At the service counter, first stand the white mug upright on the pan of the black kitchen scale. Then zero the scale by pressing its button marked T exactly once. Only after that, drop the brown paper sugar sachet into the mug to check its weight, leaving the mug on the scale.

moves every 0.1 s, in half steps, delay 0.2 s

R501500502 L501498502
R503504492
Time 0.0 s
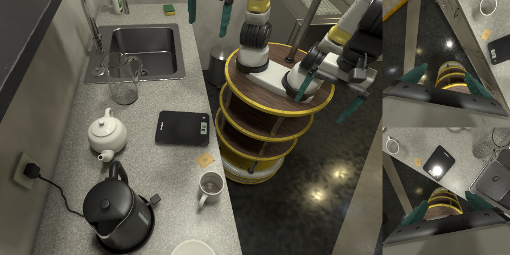C554 R515595419500600500422500563110e561547492 L594617354500600500422500563110e645547426

R503512477498500501500
R505524454496500502500
R506536431497500503500
R506544416495500504500
R505546410495500504500
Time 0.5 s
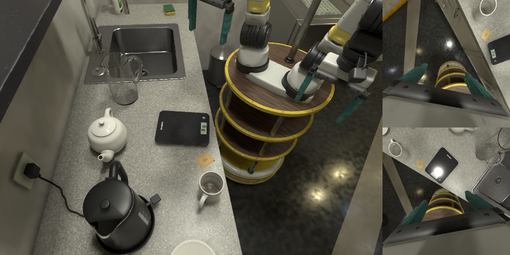C554 R516601409499600499422500563110e558548486 L594617354500600500422500562110e645547426

R505546410495500504500
R506548407494500505500
R506548407493500503500
R507548409493500503500
R504548408494500505500
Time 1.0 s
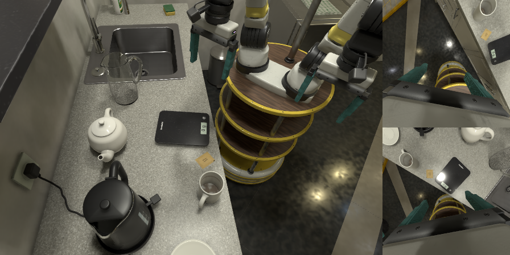C554 R517614383495600495422500563110e553553469 L594617354500600500422500562110e645547426

R504548408494500505500
R504548408494500505500
R507548409493500503500
R507546409493500503500
R505546410495500504500
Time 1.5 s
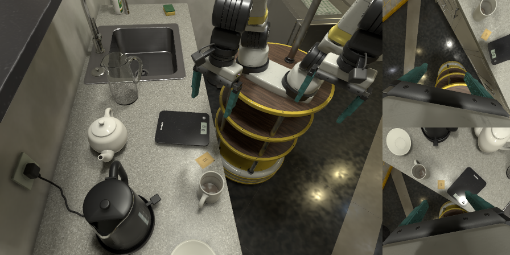C554 R518627358492599490422500563110e551562449 L594617354500600500422500562110e645547426

R504548408494500505500
R504548408494500505500
R503550411494500505500
R504554412493500503500
R503562424493500503500
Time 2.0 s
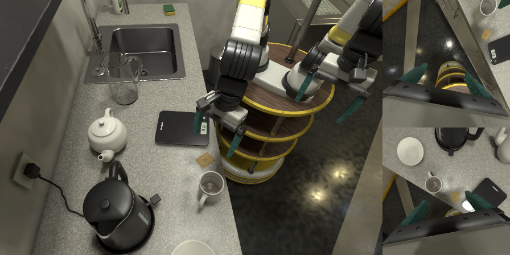C554 R520643329488598485422500563110e551580427 L594617354500600500422500562110e645547426

R500572441494500505500
R498566461
R498552481496500502500
R498530495496500502500
hold
